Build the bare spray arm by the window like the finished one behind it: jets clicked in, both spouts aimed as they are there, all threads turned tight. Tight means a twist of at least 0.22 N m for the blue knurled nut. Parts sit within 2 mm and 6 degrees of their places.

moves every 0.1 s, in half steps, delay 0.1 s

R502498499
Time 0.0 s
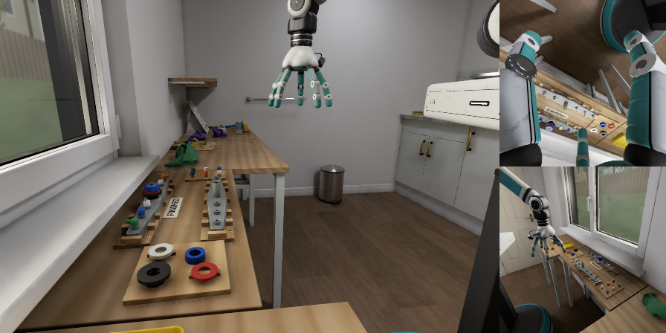C514 R536503451500600500477500403159t500410647i585472647m553573647r447573647l415472647e604382405

B503497502
B511490506
R501500504 B522481512
B532473517
B540467521
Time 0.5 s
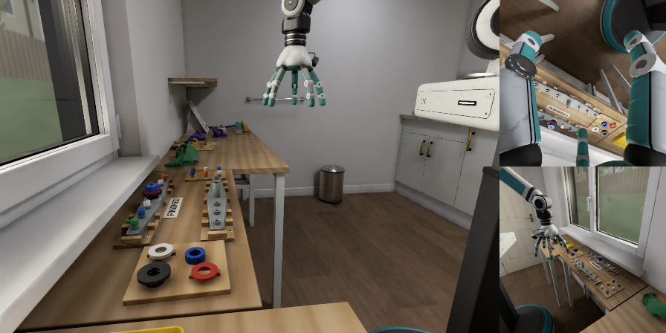C514 R531503453500600500478500402159t500410647i585472647m553573647r447573647l415472647e600381409

B544463524
B545462525
B543464524
B538468521
B530474517
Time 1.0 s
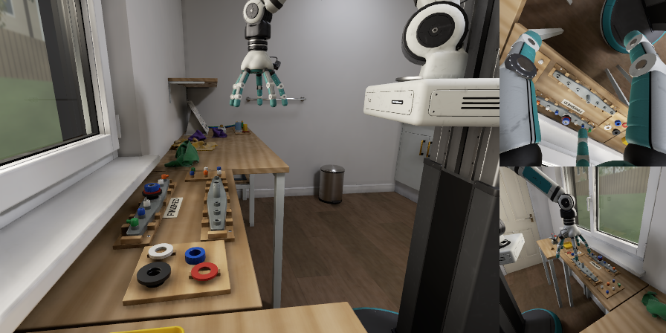C514 R506503469500600500487500401159t500410647i585472647m553573647r447573647l415472647e579382430

B521482512
B511491506
hold
hold
hold
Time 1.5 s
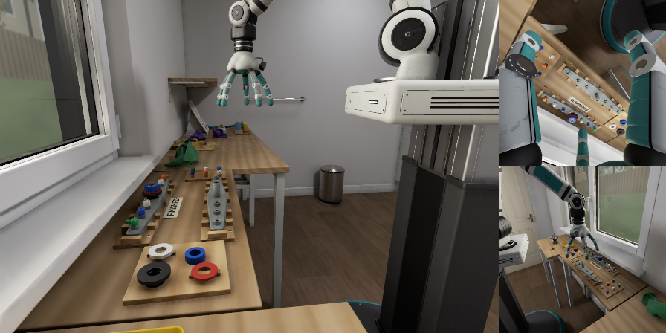C514 R495503474500600500491500400159t500410647i585472647m553573647r447573647l415472647e570381438

hold
hold
hold
hold
hold
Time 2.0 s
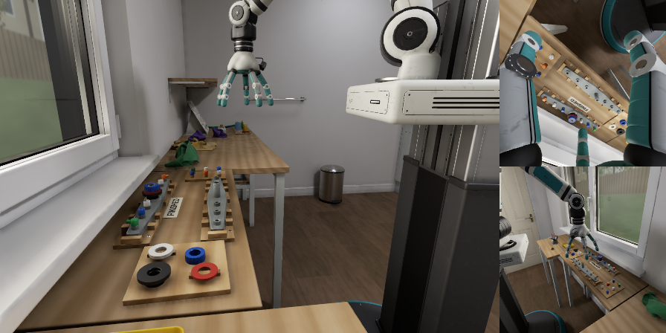C514 R495503474500600500491500400159t500410647i585472647m553573647r447573647l415472647e570382438

Ri502499499l498499499
Ri510497495l490497495
Ri519494489l481494489
Ri518494489l482494489
Ri516495489l484495489
Ri512496490l488496490
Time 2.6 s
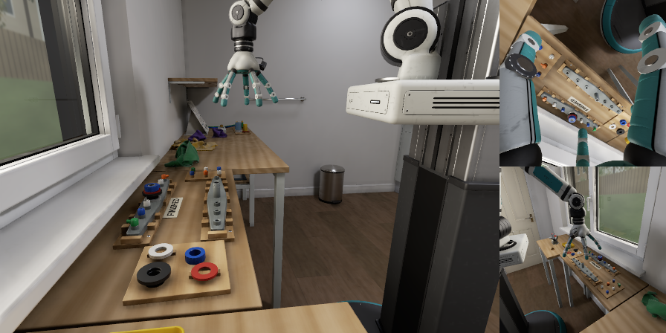C514 R495503474500600500491500400159t500410647i602467637m553573647r447573647l398467637e570382438

hold
Ri505499496l495499496
hold
R494500500500502500500t500504500i501500500m498497500r502497500l499500500
R479500501500506500500t500507500m496494500r504494500
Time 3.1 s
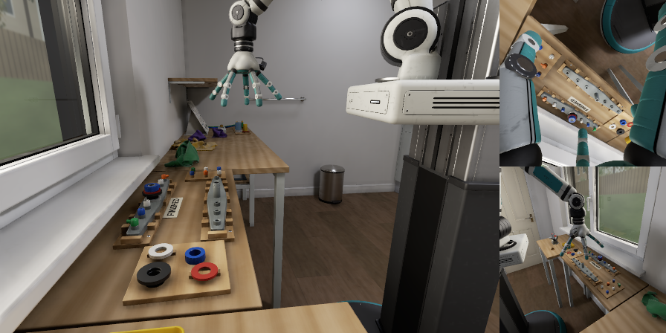C514 R495503474500600500491500400159t500410647i613464629m553573647r447573647l387464629e570382438

R456508501501520502500t500510500m494492500r506492500
R430518499501540502500t500511500m494491500r506491500
R419538499500554500500t500509500m494491500r506491500
R422560500500560500500t500507500m494493500r505493500
R437574501501560502500t500505500m498497500r502497500
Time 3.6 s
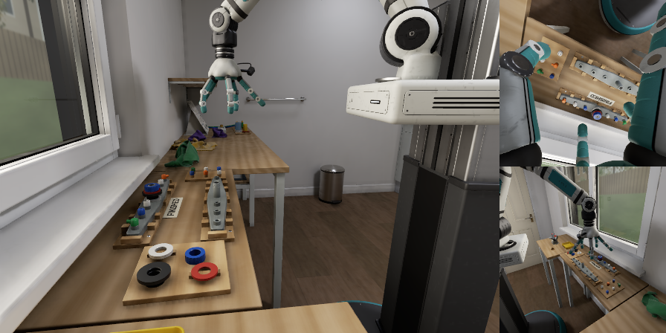C514 R478510473501600500458501409134t500425647i613464629m544560647r456560647l387464629e557387442

R453580499501556502500t500501500m500501500r500501500
R472568499499542503500t500509501i498500501m492489500r508489500l502500501
R487546500499522503500t500497500i500499500m499499500r501499500l500499500
R496524501501508502500t500499499i501500499m500499499r501499499l499500499
Rt500505500i501500499m498497500r502497500l499500499
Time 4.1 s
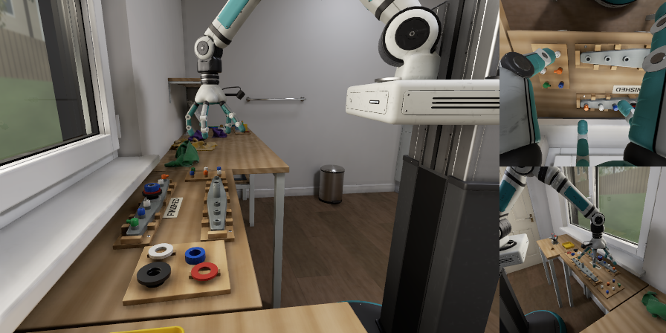C514 R468528473500600500427500431120t500430648i612463630m539554647r461554647l388463630e541398446

Rt500501499m501502499r499502499
Rr499502500
hold
Rt500499500
Rm501501500
R504496501
hold
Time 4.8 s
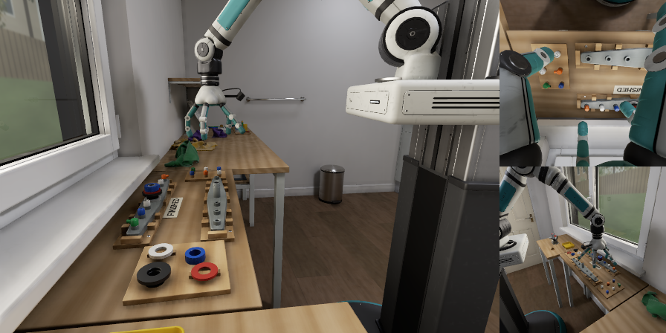C514 R468528473500600500427500431124t500430646i612464630m541557646r459557647l388464630e541399446

hold
hold
R499506509500512500500t500503500m498497500r501499500
R495514515500528500500t500506500m496495500r503496500
R493516517500546500500t500509500m494492500r505493500
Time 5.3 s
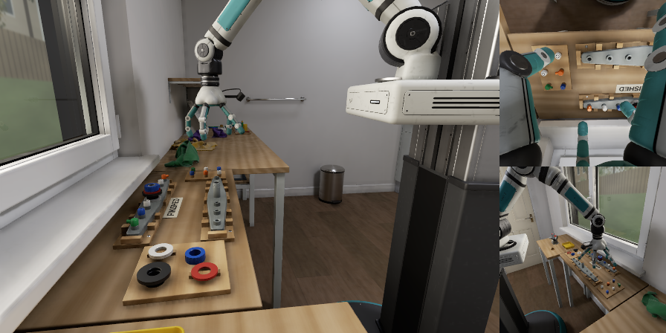C514 R468529474500600500423500437123t500431647i612464630m540556646r459556647l388464630e540399447

R493514515500562500500t500510500m494491500r506491500
R495512515500568500500t500508500m493490500r507490500
R496512512500568500500t500505500m493490500r507490500
R494512513501568502500t500504500m493490500r507490500
R496512512501568502500t500505500m493490500r507490500
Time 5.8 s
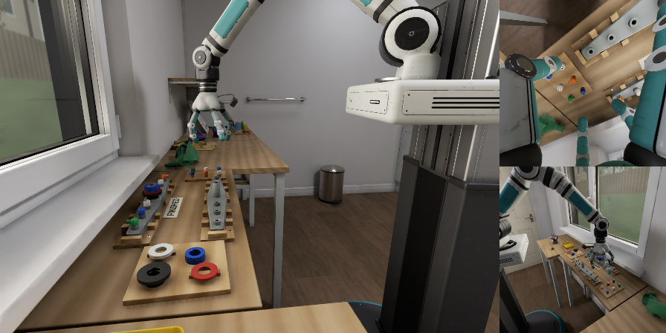C514 R466533478500600500400500492094t500443647i612464630m531543646r468544647l388464629e537403449

R496512512500568500500t500508500m493491500r507490500
R496512512500568500500t500510500m493491500r507490500
R496514512500568500500t500511500m493491500r507490500
R496514512500568500500t500511500m493491500r507490500
R496514512501568502500t500511500m493491500r507490500
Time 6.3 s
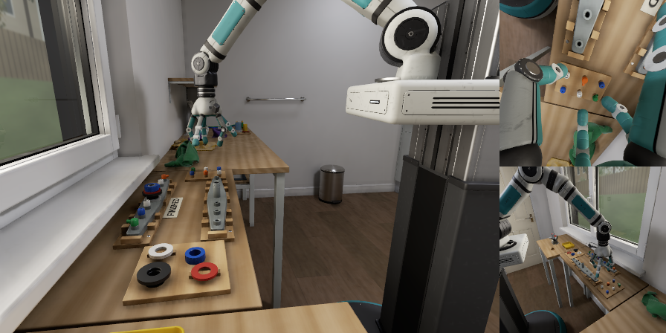C514 R464538482501600500416500555063t500455647i612464630m521530646r478530647l388464629e534407452

R497514510501568502500t500511500m494491500r505494500
R497514510500568500500t500511500m498496500r504495500
R497514510500568500500t500512500m498496500r503496500
R495514510500568500500t500511495i499500501m494491495r507490495l501500501
R497514510501568502500t500501500i501500500m499499500r501498500l499500500
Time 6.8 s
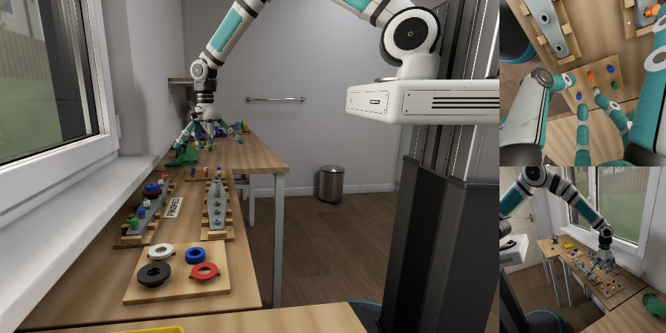C514 R462542485501600500468500595037t500473647i612464630m515521647r485521647l388464630e532411454

R499516509501568502500t500500501
R497516510500568500500t500508497i499500501m497496498r504495497l501500501
R496516508500568500500t500525486i496501503m488483489r513483488l504501504
R498516507500568500500t500500501i501499499m501501501r499502501l499499499
R498514507501568502500i503499497
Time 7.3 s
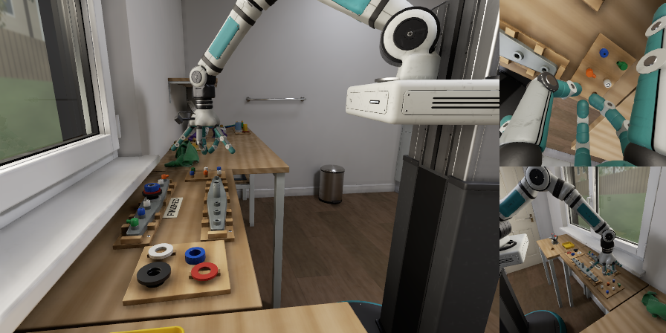C514 R461547487501600500533500594007t500489638i609465632m508510641r493509640l389464631e529415456

R498516507501570502500i504499496
R498518507500570500500i503499497
R499518504500568500500
R499516504500568500500i504499497r499501500
R499516504500568500500i503499497
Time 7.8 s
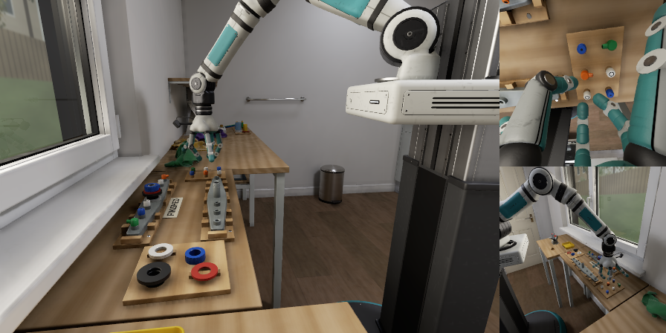C514 R460552489500600500584500554032t500476647i611464631m514519646r486519647l387463629e527419458

R499518503500568500500i501500498
R501522502500564500500
R501522502501550502500
R501520502501534502500
R502514499500518500500i499500501
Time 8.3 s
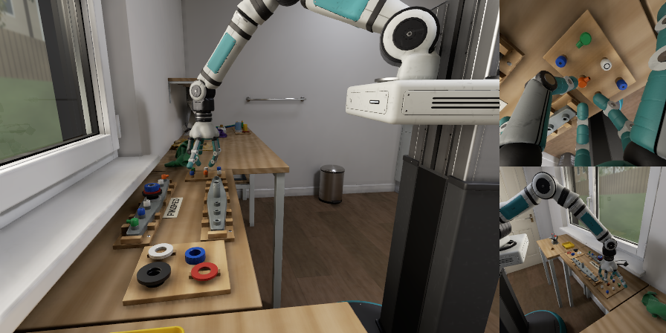C514 R459558490500600500600500500033t500476647i612464629m514519647r486520647l387463629e525423459

Ri499500502
hold
Ri501500500
R502500499t500502500m499499500r501498500
R500514500t500506500m497496500r503496500
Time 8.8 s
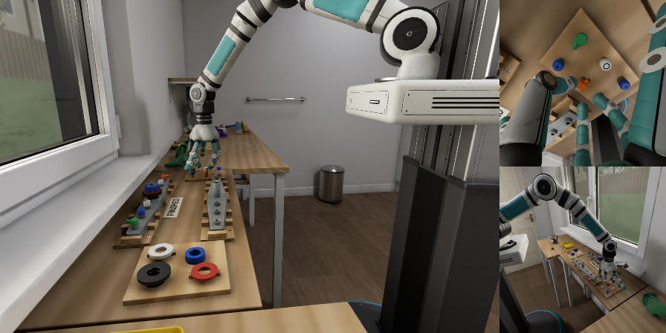C514 R459560490500600500600500495033t500476647i612464630m514519647r486520647l387463629e524424459

R498530501502502499500r503496500
R501530502t500506500m497496500r503496500
R501518502t500506500m497496500r503495500
R502508499t500506500m497496500r503496500
Rt500506500m497496500r504495500
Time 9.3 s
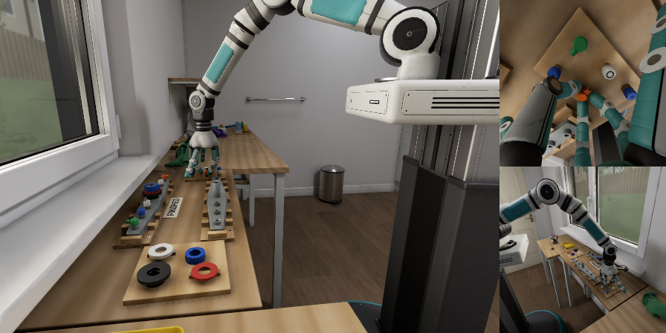C514 R459566490500600500600500494019t500484647i613464629m511514647r489514647l387463629e522429460

Rt500506500m496496500r504495500
Rt500501499m496496499r501499499
Rt500511494i499500500m495493495r506492494
Rt500528479i497501502m486480483r516479482l503501502
Rt500539464i494502505m479471471r522470470l506502505
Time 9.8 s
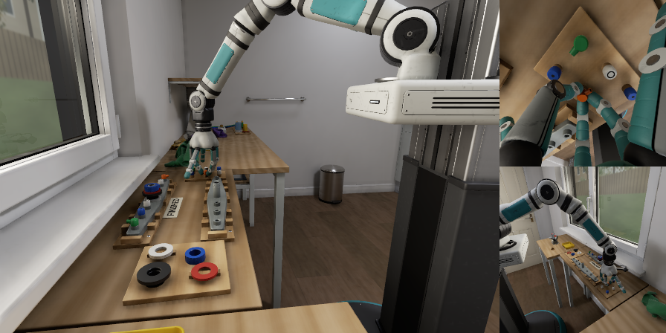C514 R459566490500600500600500494012t500487647i612464630m508511647r491512647l387463629e522429460

Rt500534470i493502505m482475476r519473475l506502505
R503494501t500532474i495501504m483477478r518474477l506502505
R503484501t500531475i497501502m482476478l506502505
R502474499500494500500r519474477l506502505
R503472497500470500500i499500500l506502504
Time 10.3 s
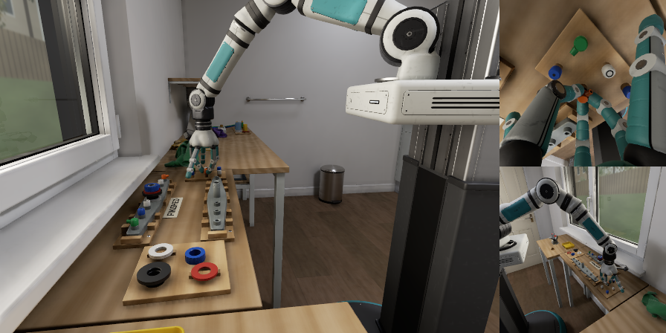C514 R459564490500600500600500495010t500490646i600467640m508511646r491512647l396466637e523428460

R504474494500446500500i497501502l506502504
R504480494500434500500t500532473i495501503m481475476r520473475l505502504
R506486494500432500500t500535468i495502503m479472472r522470471l506502504
R504488494498432501500t500538463m478470467r524468466l504502502
R504488494498430501500t500539460i497501501m477469465r524467463l500500499
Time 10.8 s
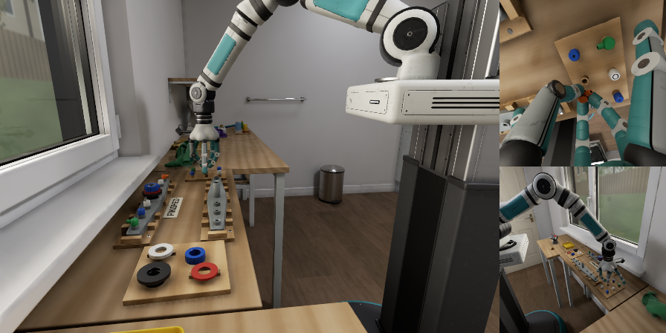C514 R460559488500600500588500547010t500490646i595469642m508511646r492512647l404469643e524423459

R508490493500430500500t500539461i497501501l500500499
R507490491500432500500i497501501l503501501
R507490491500432500500i496501502r524467464l506502503
R507492491500430500500
R507492491500430500500
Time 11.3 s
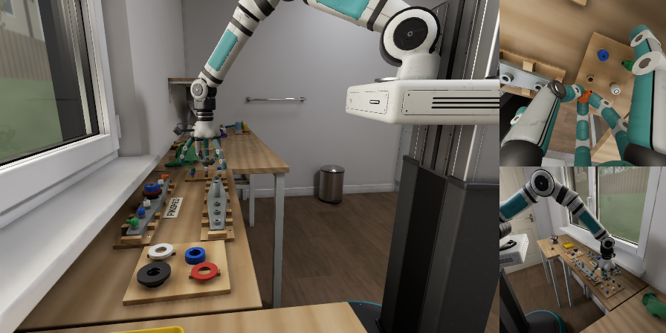C514 R461556486500600500539500592010t500490645i591471644m508511646r492512646l409470644e526420457

R507492491500430500500
R507492491500430500500
R509494490500432500500
R509494488500432500500
R509494488500430500500
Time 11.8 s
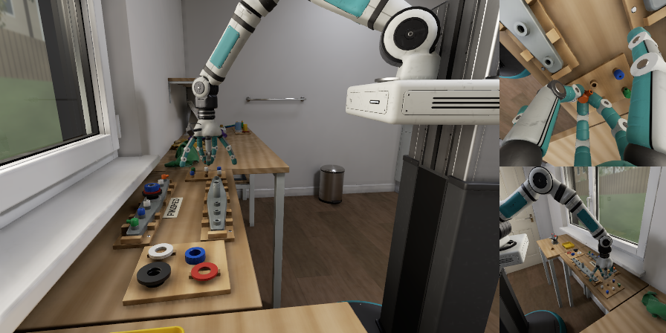C514 R463555484500600500473500596010t500490645i589471645m508511646r492512646l410471645e527418456

R509496488500430500500
R507496491500430500500
R507496491500430500500
R509496488500430500500
R509496488499432498500
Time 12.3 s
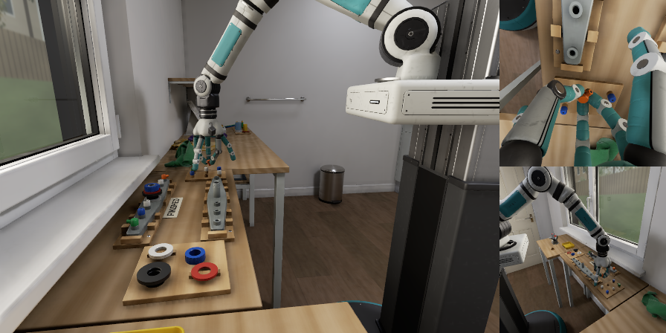C514 R465554481500600500419500558010t500490645i589471645m508511646r492512646l410471645e528416454

R509496490499432498500t500538462m476469464r525467463
R509496490500430500500
R509496488498430501500
R509498488500430500500
R507498491500430500500
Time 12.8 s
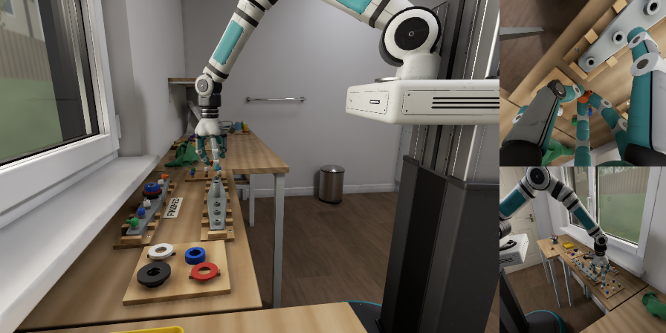C514 R467554478500600500400500495010t500490645i589471645m508511646r492512646l410471645e529414453

R507498489500430500500
R509498488500432500500
R509498488500432500500
R509498490500430500500
R509500490500430500500
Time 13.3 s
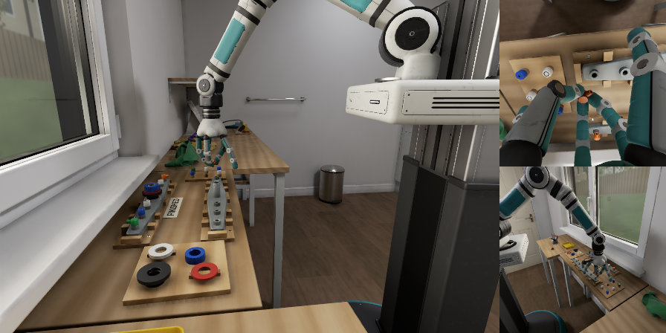C514 R468554475500600500425500434010t500490645i589471645m508511646r492512646l410471645e529413452

R509500488500430500500
R509500488500430500500
R509500488500434500500
R511504488498444501500
R512506485498458501500
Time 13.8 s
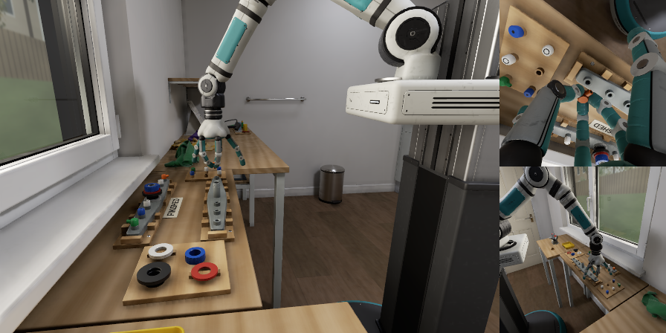C514 R470554471500600500481500402010t500490645i589471645m508511646r492512646l410471645e530411450

R507502491500478500500t500538463m475469464
R503498497t500537466i499500500m476470466r525468465l501500500
Rt500533472i497501501m478473471r523471470l503501501
Rt499528478i498501501m480477477r521474476l502501501
R503502501
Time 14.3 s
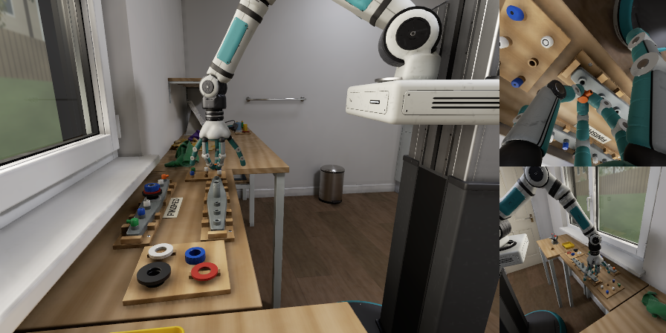C514 R471555470500600500495500400010t500490646i588471646m508511646r492512647l412471645e530411449

R503512503i501500500l499500500
R503524503
R501526504
R501520502
R502516499
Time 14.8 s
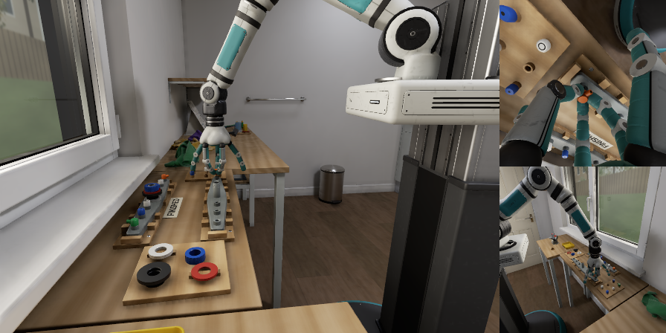C514 R472560470501600500495500400010t500489646i588471646m508511646r492512647l411471645e528414450

R502516499
R503516501
R503516501
R502520499t499532473i501500499m478474472r522471470
R502522499t500537464m479471470r522469468
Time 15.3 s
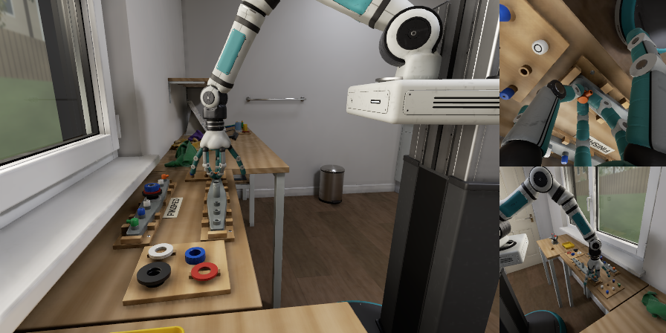C514 R471563470500600500495500400010t500489646i588471646m508511646r492512646l411471645e526416451

Rt500540459m477469466r524467465
Rm477469467
Rr524468466
Rt500540460
hold
R504514501t500525481m486481484r515480484
R506502500t500503499m498498499r502498499
R506496500t500499500m500500501r500499500
Rm501500500r500500499
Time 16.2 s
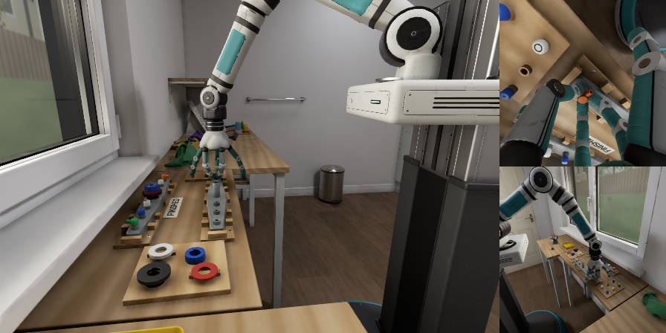C514 R471563470500600500495500400011t500488645i589471645m508510646r491511646l411471645e526417451

Rt500500499m500500499r500500499
Rt500500499m500500499r500500499
R502492499t500497499m502503499r498503500
R502480499t500491500i511496494m505508500r495507500l488496494
R501472504501506502500t500488500i513496492m506509500r495508500l484495491
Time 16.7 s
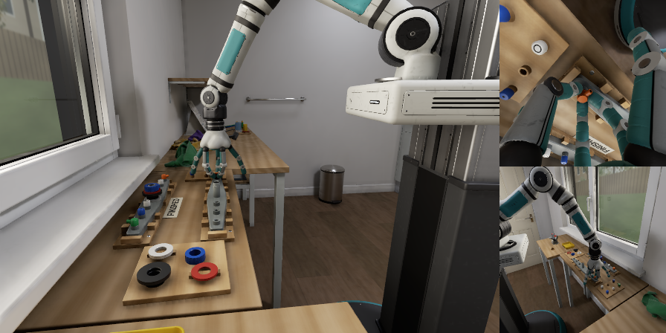C514 R472562470501600500495500400016t500485646i589471645m510512646r490513646l411471645e526416451

R501470515501518502500t500492501i517494490m504506501r497505500l485495491
R500474525500534500500i514495490l491497493
R502484531499552498500i511496492l493498494
R502494535500564500500
R502498535500566500500l495498495
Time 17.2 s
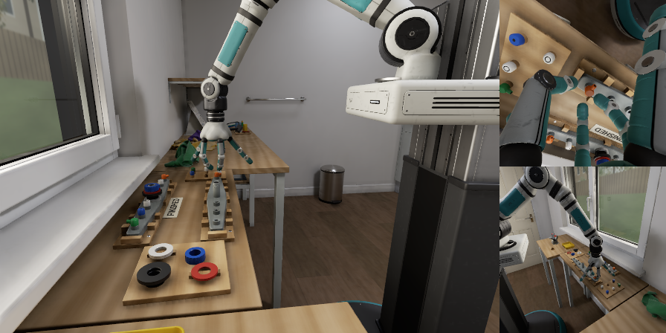C514 R472556475500600500470500405034t500475646i609465633m515520646r486520646l395466636e529412452

R502500535500566500500i504499496
R500502536500566500500
R502506535500568500500
R502508535500568500500
R503510533500558500500
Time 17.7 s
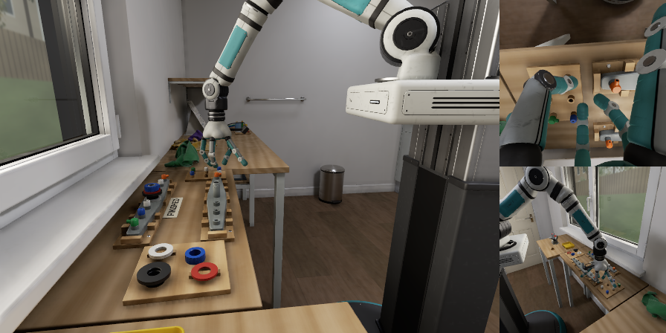C514 R471557484500600500422500437034t500475646i610464631m515520646r486520646l395466636e530415457

R503512527501542502500i504499496
R502510516501524502500
R501504508502510499500
hold
Ri503499497
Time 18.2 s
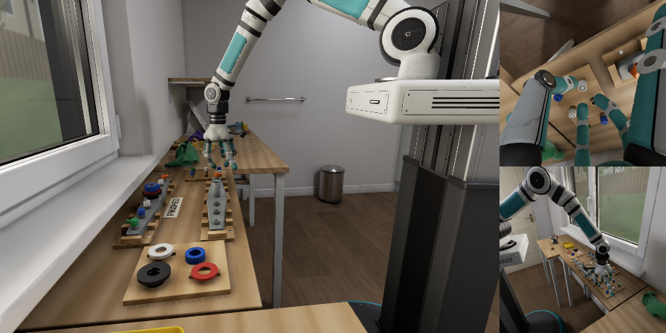C514 R471560491500600500403500474034t500475646i611464631m515520646r486520646l395466636e529418461

hold
R502506499t500503500i502499498m498498500r501498500l492498493
R504522499t500505500m497497500r502497500
R504530499498500501500m497497500
R502526499t500505500m497496500r503497500
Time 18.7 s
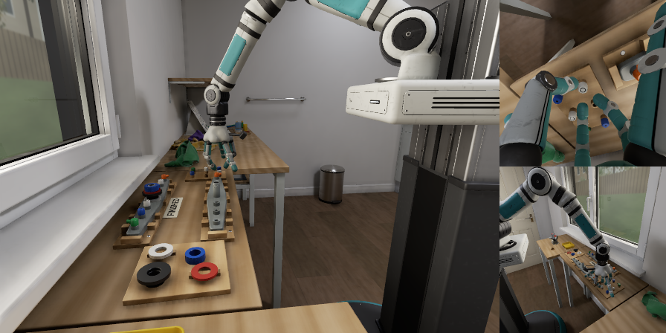C514 R472562491500600500403500474030t500477646i612464630m514519646r486518646l392465633e528420461

R502516499t500505500m497496500r503497500
Rt500505500m497496500r503497500
Rt500505500m497496500r502496500l498499498
Rt500505500m497496500r502496500
Rt500505500m497496500r502496500
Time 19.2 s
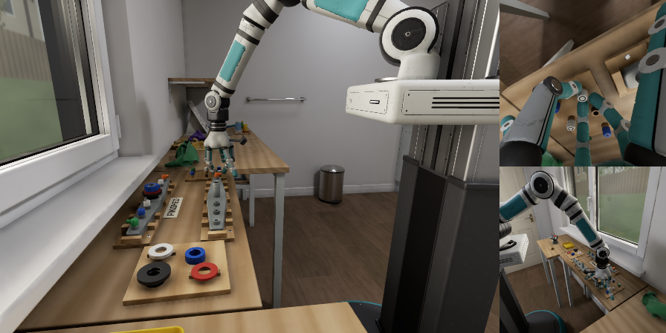C514 R472566491500600499403500474017t500485647i612464630m510514647r490514646l389464631e527423462

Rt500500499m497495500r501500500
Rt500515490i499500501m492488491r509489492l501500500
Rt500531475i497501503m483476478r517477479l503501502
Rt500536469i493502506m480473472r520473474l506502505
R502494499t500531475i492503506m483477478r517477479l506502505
